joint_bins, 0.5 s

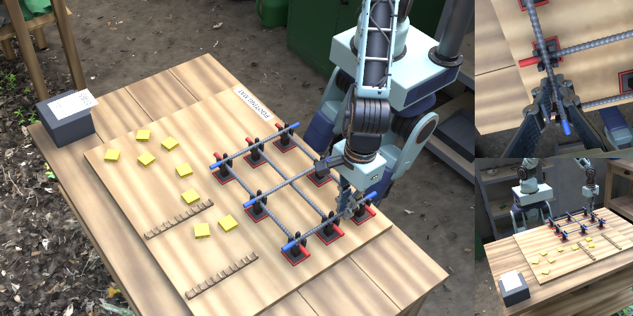R joints -28 35 14 105 -13 41 49, 407 305 935, 0 0 -100, 0 -100 0, 9. Torso joints 406. Base. Camera 1027 765 1893, -39 -55 -73, -82 57 0

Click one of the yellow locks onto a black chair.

128 129 128 127 128 128 127 48 128 128 128 128
